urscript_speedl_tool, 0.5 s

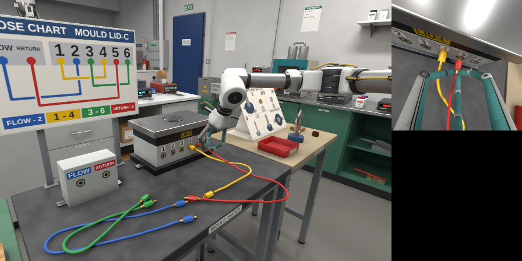R 56 356 857, -24 87 43, 86 -1 51, 7, tips 0 -10 200, 5 7 200, -7 9 201. Base. Camera 429, 1 32 95, 100 -4 0

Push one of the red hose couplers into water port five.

speedl(in_tool([0.030, -0.004, 0.013, 0.00, 0.00, 0.00]), a=5)
rq_move(255)
set_thumb([0.000, 0.000, 0.000])
set_index([0.000, 0.000, 0.000])
set_middle([0.000, 0.000, 0.000])
set_base([0.000, 0.000, 0.000])
